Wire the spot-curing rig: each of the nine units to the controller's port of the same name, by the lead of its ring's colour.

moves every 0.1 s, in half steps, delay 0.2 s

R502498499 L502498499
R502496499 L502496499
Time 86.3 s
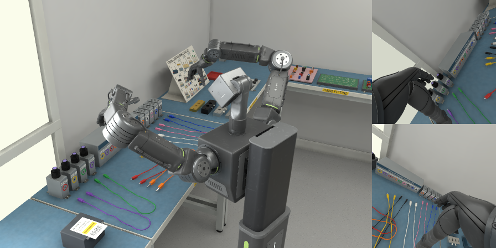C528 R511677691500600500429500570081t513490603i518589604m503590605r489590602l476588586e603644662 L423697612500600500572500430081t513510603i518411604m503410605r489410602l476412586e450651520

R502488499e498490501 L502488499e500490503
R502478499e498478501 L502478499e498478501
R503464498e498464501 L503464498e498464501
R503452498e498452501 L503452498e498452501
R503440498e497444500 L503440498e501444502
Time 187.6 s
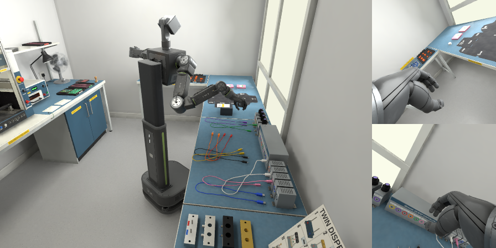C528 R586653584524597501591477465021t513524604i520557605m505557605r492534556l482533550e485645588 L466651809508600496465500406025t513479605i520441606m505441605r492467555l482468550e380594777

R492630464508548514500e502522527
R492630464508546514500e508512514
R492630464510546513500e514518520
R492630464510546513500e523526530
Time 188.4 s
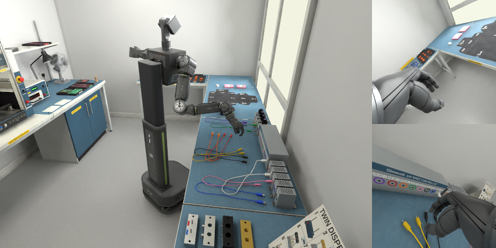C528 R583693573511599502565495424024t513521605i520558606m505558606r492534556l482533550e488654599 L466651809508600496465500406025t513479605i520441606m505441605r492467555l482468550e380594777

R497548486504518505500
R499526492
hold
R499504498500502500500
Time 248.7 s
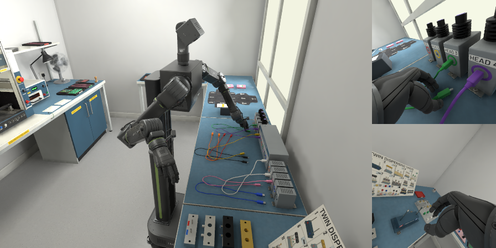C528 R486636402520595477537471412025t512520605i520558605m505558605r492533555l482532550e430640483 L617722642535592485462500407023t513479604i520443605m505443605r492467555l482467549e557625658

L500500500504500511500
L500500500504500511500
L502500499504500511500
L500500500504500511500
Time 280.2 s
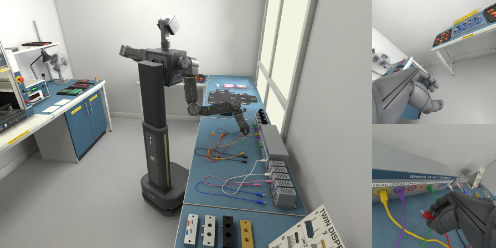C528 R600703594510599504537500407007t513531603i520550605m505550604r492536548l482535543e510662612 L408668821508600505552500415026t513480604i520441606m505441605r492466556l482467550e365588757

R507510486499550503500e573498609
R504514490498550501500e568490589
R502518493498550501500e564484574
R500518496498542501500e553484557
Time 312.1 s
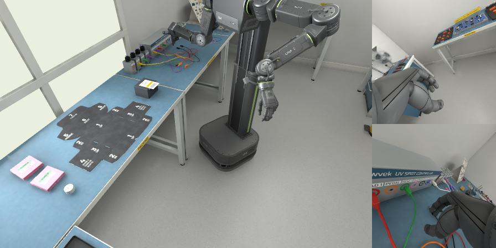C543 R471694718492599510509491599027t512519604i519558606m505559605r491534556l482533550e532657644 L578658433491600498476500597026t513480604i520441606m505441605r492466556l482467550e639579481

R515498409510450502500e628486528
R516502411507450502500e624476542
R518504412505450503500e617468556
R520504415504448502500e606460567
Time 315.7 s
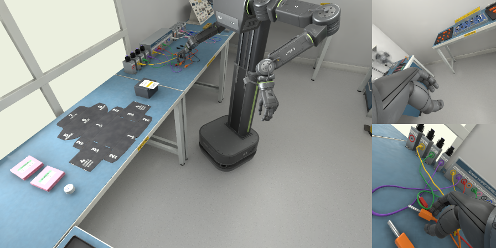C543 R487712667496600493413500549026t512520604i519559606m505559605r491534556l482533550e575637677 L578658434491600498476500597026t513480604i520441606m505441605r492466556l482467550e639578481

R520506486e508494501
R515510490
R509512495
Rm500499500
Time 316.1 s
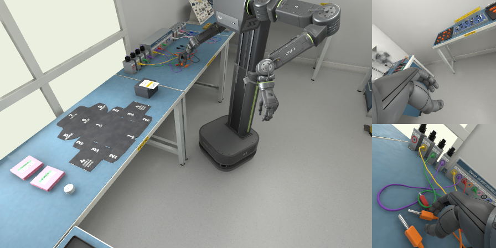C543 R490712664496600493413500549026t512520604i520558606m505559605r491534556l482533550e576636678 L578658434491600498476500597026t513480604i520441606m505441605r492466556l482467550e639578481

hold
hold
Ri499500500m500497501
hold
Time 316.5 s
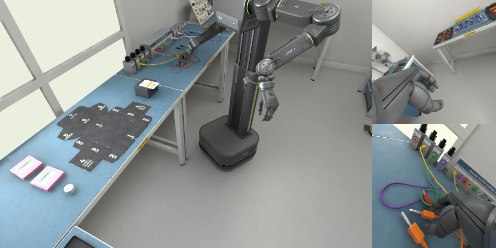C543 R490713663496600493413500549027t512520604i520558606m505560605r491534556l482533550e577636677 L578658434491600498476500597026t513480604i520441606m505441605r492466556l482467550e639578481

Rm500496500
Rm500496500
hold
hold
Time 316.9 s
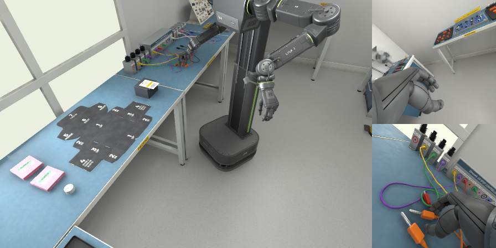C543 R490712663495600493413499549026t512520604i520558606m505560605r491534556l482533550e577636677 L578658434491600498477500597026t513480604i520441606m505441605r492466556l482467550e639578481

R502506499497498500500m500495500
R500506500497496500500
R500506500499494498500
R500506500499492498500m500495500
R502506499499492498500
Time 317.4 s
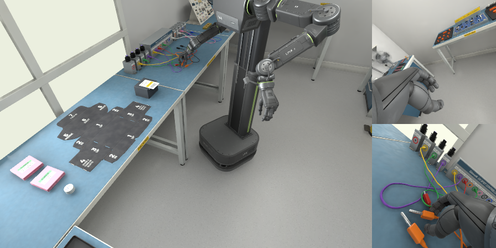C543 R490712663495600493412499548026t512520604i519558606m505559606r491534556l482533550e577636678 L578658434491600498477500597026t513480604i520441606m505441605r492466556l482467550e639578481

R502506499499490498500
R502506499499490498500
R499506498499490498500m500495499
R499506498499492498500
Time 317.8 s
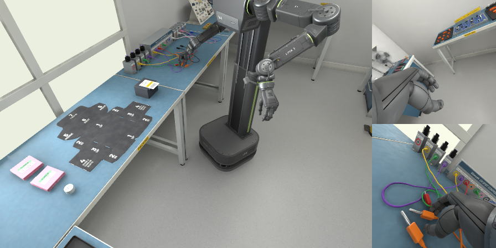C543 R490712664495600493410499544026t512520604i519558606m505559606r491534556l482533550e577635679 L578658434491600498477500597026t513480604i520441606m505441605r492466556l482467550e639578481

R499504498497492497500
R500504497497492497500
R500504497499490498500
R500504497497490500500
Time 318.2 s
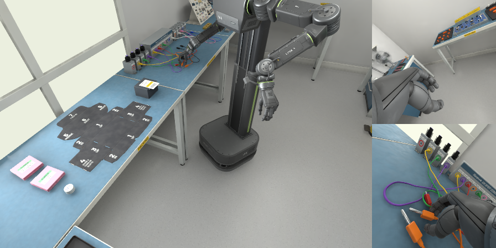C543 R490713664496600493408500540025t512520604i519558606m505558605r491534556l482533550e576634681 L578658434491600498477500597026t513480604i520441606m505441605r492466556l482467550e639578481

R499504498497490500500m501497500
R499502498497492500500m501498500
R499502498499492498500
R497502497499492498500m501499500
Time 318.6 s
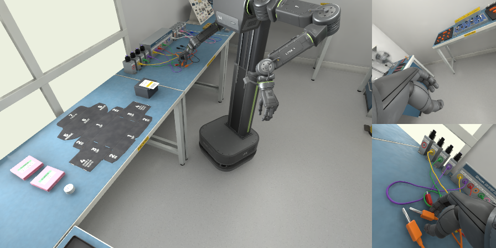C543 R490713664497600492406500535025t512520604i519558606m505557605r491534556l482533550e575632683 L578658434491600498477500597026t513480604i520441606m505441605r492466556l482467550e639578481

R497502497500490500500
R497502497500490500500m501500500
R497502497500490500500
R497502500500490500500m501501501
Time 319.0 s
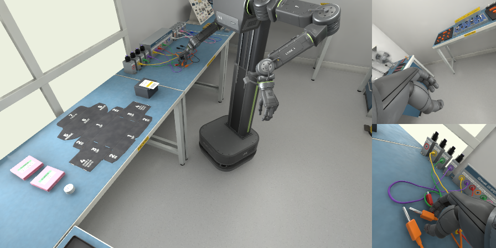C543 R490713663497600492405500531024t512520604i519558606m505556605r491534556l482533550e573631685 L578658434491600498477500597026t513480604i520441606m505441605r492466556l482467550e639578481

R498500501499490498500m501502501
R498500501499490498500
Rm500503501
R497502500500492500500m500504501
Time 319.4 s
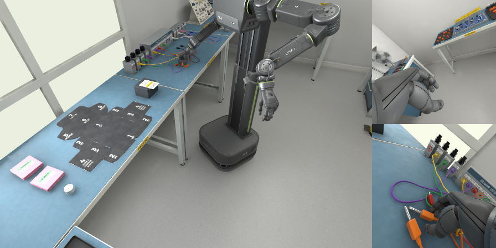C543 R490713663498600492404500526024t512520604i519558606m506555605r491534556l482533550e572630687 L578658434491600498476500597026t513480604i520441606m505441605r492466556l482467550e639578481

R497502500498492501500
R498500501498490501500m500505501
R497500503498490501500
R497500503500492500500m500505501
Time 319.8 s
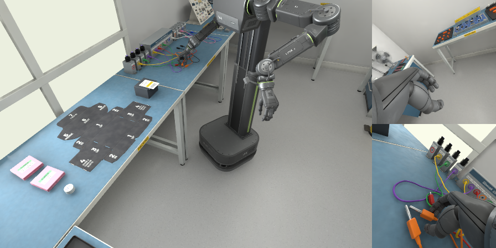C543 R490713663498600491403500522024t512520604i519558606m506556605r491534556l482533550e571629689 L578658434491600498476500597026t513480604i520441606m505441605r492466556l482467550e639578481

R497502503500492500500
R497500500500492500500
R497500500500490500500
R498500501500490500500
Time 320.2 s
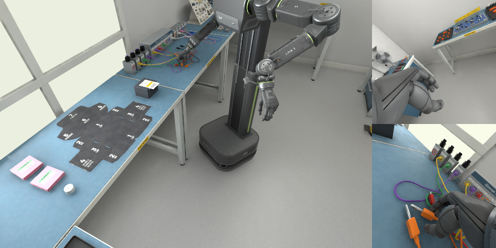C543 R490713663498600491402500518026t512520604i519558606m505558605r491534556l482533550e570628690 L578658434491600498476500597026t513480604i520441606m505441605r492466556l482467550e639578481

R498500501500492500500
R498500501500492500500m500501501
R498500501500492500500
R498502501500492500500
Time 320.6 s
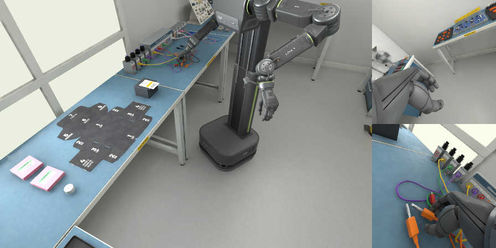C543 R489713663499600491401500513026t512520604i519558606m505560605r491534556l482533550e568627692 L578658434491600498476500597026t513480604i520441606m505441605r492466556l482467550e639578481

R498506501499492498500m500501500
Rm500501500
Rm500501500
R500504500500498500500
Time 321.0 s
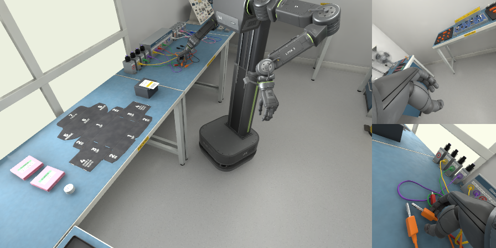C543 R489713663499600491400500509026t512520604i519558606m505559605r491534556l482533550e567626694 L578658434491600498476500597026t513480604i520441606m505441605r492466556l482467550e639578481

R500504500i500498500m501500501
Rt500504501i500494500m500496501
Rt500504500m500496500
Rt500505500i500494500m500495500
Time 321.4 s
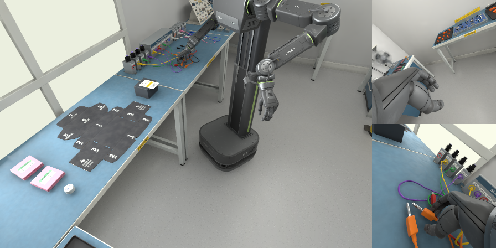C543 R489713663499600491400500508025t512520604i519557606m505558605r491534556l482533550e566625694 L578658434491600498477500597026t513480604i520441606m505441605r492466556l482467550e639578481

Rt500506500i500494500m500494500
Ri500494500
Rt500505500i500493499m500498499
Rt501506498m500494498
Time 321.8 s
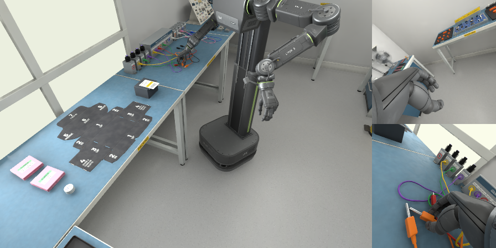C543 R489713663499600491400500507014t512526605i520550606m505555606r491534556l482533550e566625694 L578658434491600498476500597026t513480604i520441606m505441605r492466556l482467550e639578481

Rt502515495i498491496m500490496r500500498l501500498
Rt502522492i497487495m500488496
Rt502522492m499490496r500500497
Rt503521491l501500498
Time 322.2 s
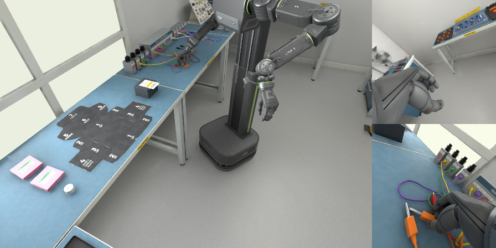C543 R489713663499600491400500508009t512528605i520549606m505551605r491534555l482533549e566625694 L578658434491600498476500597026t513480604i520441606m505441605r492466556l482467550e639578481

Rr500500498
Rr500500498l501500498
Rt503520492r500500498l500500498
hold
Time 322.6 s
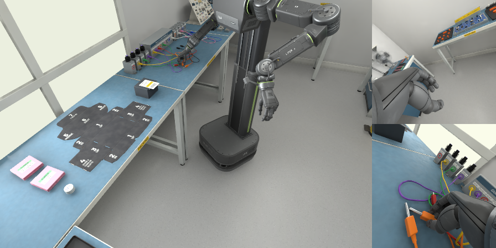C543 R489713663499600491400500508008t512530604i520549606m504550605r491533552l483533547e566625694 L578658434491600498476500597026t513480604i520441606m505441605r492466556l482467550e639578481

Ri497486495r500500498l500500498
hold
R498486501
R498462501i498486494r500501499l500501499
R497440503500506500500t502519492r500501499
R495428504500516500500t502514495i498489496m501494497r500501499e513466518
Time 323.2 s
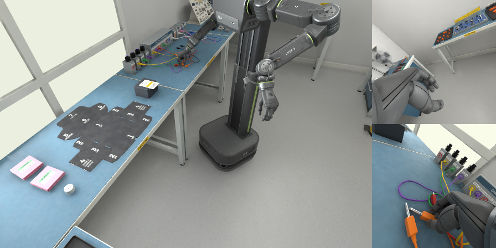C543 R489713663499600491400500508008t512529604i520549606m504550605r492533549l482533544e566625694 L578658434491600498476500597026t513480604i520441606m505441605r492466556l482467550e639578481

R491434508500528500500i497490496r500501499l500501499e520486502
R486450509500538500500t503517494m500493497e524508485
R485466510500546500500t503519493i497489495r500501499e527530467
R483474511500550500500t504521492i496488495m499491496
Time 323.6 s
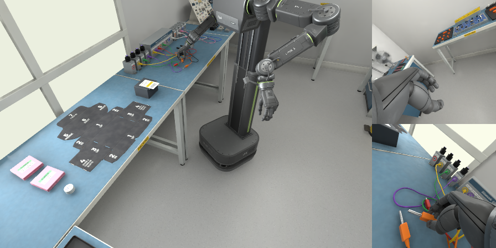C543 R488703664499600491401500514008t511529604i521548606m505550605r492534548l482534543e568621697 L578658434491600498476500597026t513480604i520441606m505441605r492466556l482467550e639578481

R483478511500552500500r500501499
R482480513500552500500i497487495
R479480515500552500500
R473480520500552500500t504520492i498487495
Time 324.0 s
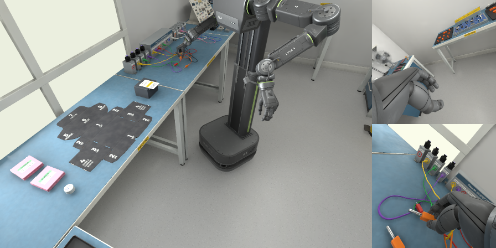C543 R486698665497600492408500538008t511529604i519549606m504550605r492535547l482535543e572626691 L578658434491600498476500597026t513480604i520441606m505441605r492466556l482467550e639578481

R463482528500552500500t503515495i498490496m501494497e477550460
R456486537500552500500e463550466
R451490544500552500500t503516494i497489496m500493497e453550469
R452494548502552499500i497490496m499494497e447548468
